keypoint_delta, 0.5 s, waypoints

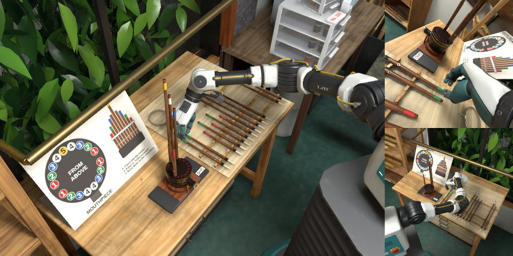R -27 1064 881, -3 100 -4, -61 -5 -79, 14, tips 15 32 124, 24 61 125, 6 62 126, -10 40 66, -22 39 59. Base. Camera 1136, 0 76 65, 100 0 0

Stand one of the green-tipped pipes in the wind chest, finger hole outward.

R498542497504500506498501499m500499500r500500500l500500500 B500500500
